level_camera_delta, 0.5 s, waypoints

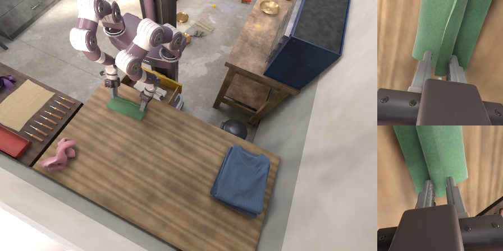R -440 1044 612, -10 81 -58, -32 -58 -75, 22. L -236 1050 527, -38 80 -46, 23 56 79, 27. Base. Camera 1884, 6 93 36, 100 -7 0

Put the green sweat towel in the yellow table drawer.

R508477519523500495506 L507476521519500486502 B500500500
